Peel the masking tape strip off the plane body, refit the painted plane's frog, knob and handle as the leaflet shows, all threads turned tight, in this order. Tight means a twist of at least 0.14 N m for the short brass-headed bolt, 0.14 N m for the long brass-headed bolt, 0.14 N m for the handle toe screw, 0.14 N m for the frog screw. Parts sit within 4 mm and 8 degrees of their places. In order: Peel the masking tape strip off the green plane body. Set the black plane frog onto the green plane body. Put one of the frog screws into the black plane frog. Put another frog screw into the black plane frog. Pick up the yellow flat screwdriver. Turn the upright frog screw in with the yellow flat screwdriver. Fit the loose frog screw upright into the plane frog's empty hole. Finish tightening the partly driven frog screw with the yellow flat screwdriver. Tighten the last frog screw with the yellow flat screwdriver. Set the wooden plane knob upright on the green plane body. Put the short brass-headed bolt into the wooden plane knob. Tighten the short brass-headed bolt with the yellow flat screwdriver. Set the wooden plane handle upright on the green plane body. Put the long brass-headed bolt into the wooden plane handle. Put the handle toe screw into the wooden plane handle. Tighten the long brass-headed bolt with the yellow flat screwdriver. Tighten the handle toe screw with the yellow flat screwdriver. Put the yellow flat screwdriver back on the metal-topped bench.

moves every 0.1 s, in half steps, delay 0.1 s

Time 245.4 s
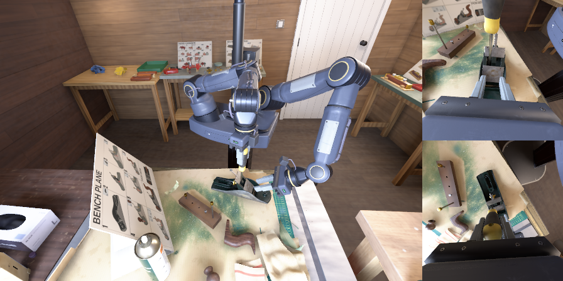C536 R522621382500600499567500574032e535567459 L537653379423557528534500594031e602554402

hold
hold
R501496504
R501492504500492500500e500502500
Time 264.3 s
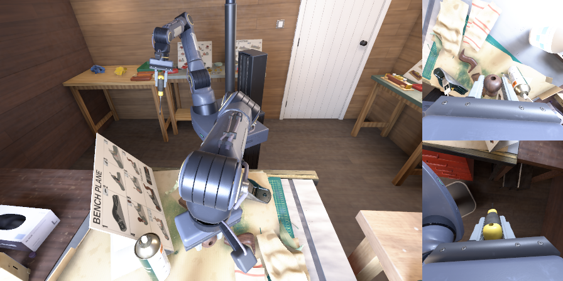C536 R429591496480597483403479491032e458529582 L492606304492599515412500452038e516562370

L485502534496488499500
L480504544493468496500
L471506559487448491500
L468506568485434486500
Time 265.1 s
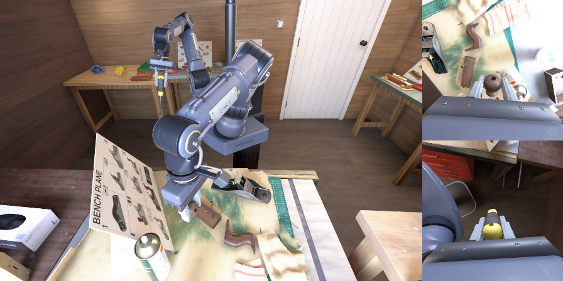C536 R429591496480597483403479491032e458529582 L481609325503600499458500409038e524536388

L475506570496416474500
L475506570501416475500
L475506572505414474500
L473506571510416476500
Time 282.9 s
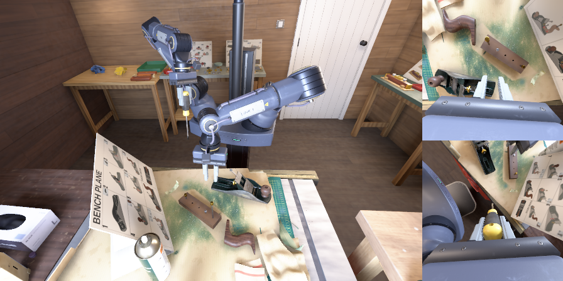C536 R467591439498597474437479426032e428529521 L491635372498599490404501527024e568556394

L439504506513560494500
L426508505511550495500
L413524503507530496500
L411542501
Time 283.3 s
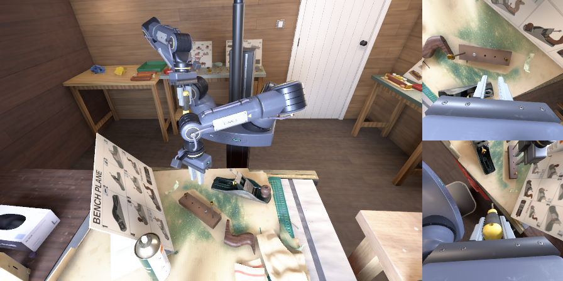C536 R467591439498597474437479426032e428529521 L478636373500600500421500562024e556565391

L438558502
L475558501
L498540499e496526493
L502514499
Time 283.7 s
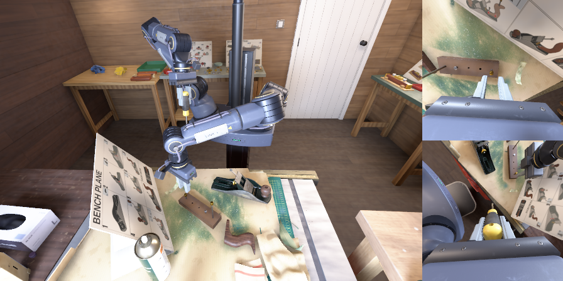C536 R467591439498597474437479426032e428529521 L467648373501600501423501563024e541574391

hold
hold
L506512500498500501497
L508524500
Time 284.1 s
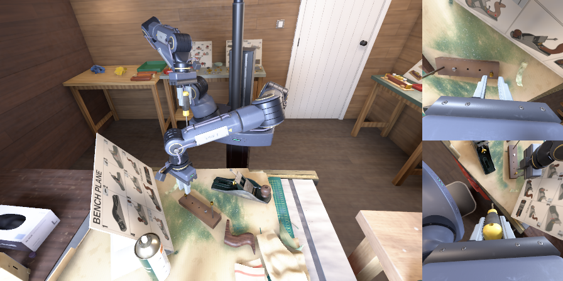C536 R467591439498597474437479426032e428529521 L467649372500600500423500563024e541576391

L508528500500498500500
L504520499
L502510499
hold
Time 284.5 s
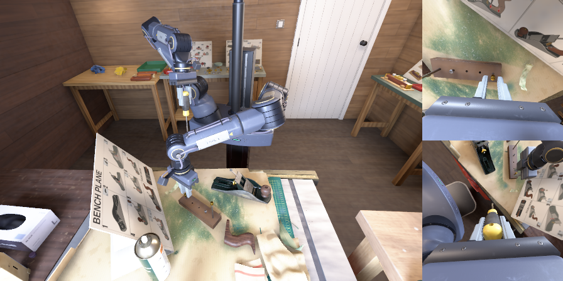C536 R467591439498597474437479426032e428529521 L468654372501600500422500563021e542578390

hold
hold
hold
L502498501500500500479
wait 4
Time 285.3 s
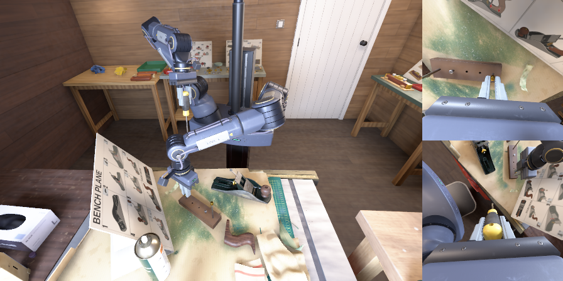C536 R467591439498597474437479426032e428529521 L468654372501600500422501563010e542578390

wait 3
L501484502
L501468502
L501450502
L502438501
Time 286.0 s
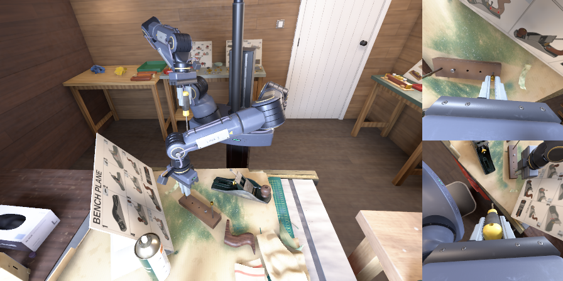C536 R467591439498597474437479426032e428529521 L468651372501600500422501563009e542576390

L505418503
L513408500e515462510
L549426498500496500500e550462500
L589456492500490500500e587464491
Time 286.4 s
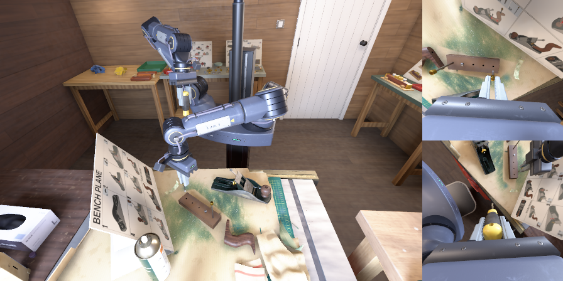C536 R467591439498597474437479426032e428529521 L468636372500600500422500563009e544569392

L618482490500484500500
L624498490502482499500
L624506490502482499500
L626508490502480499500
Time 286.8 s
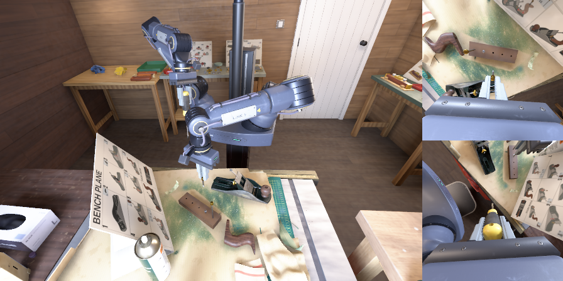C536 R467591439498597474437479425032e428529521 L489631371500600500417500555009e564561392

L627508492502480499500e608480520
L625508492500482500500e602484526
L624506490500482500500e596482534
L625506492500484500500e590480542
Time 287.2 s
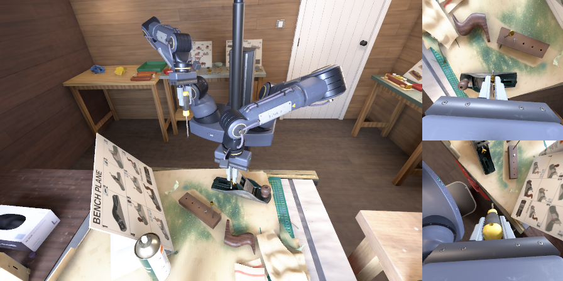C536 R467591439498597474437479426032e428529521 L515632369500600500410500543009e586556396

L616510499502488499500
L607516510499492498500
L576522525499496498500
L549526540
